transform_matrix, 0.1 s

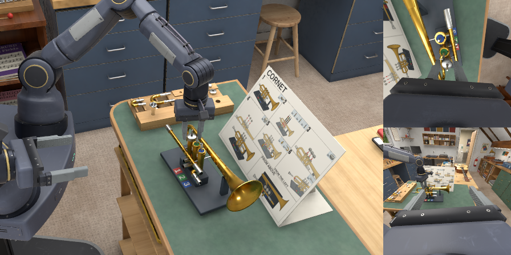R 292 -264 398, 86 48 -15, 50 -86 13, 110. L 531 109 158, 0 0 -100, -97 -23 0, 34. Base. Camera 541 -982 1130, -1 76 -65, 99 7 7
right matrix: 0.063 0.501 0.863 0.292 0.185 -0.855 0.484 -0.264 0.981 0.130 -0.147 0.398; gripper: 0.110
left matrix: 0.225 -0.974 0.001 0.531 -0.974 -0.225 0.002 0.109 -0.002 -0.001 -1.000 0.158; gripper: 0.034
base: 0.000 0.000 0.000

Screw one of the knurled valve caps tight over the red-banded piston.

right matrix: 0.062 0.502 0.863 0.292 0.186 -0.855 0.484 -0.264 0.981 0.131 -0.146 0.398
left matrix: 0.588 -0.809 -0.001 0.532 -0.809 -0.588 0.003 0.109 -0.003 -0.001 -1.000 0.158
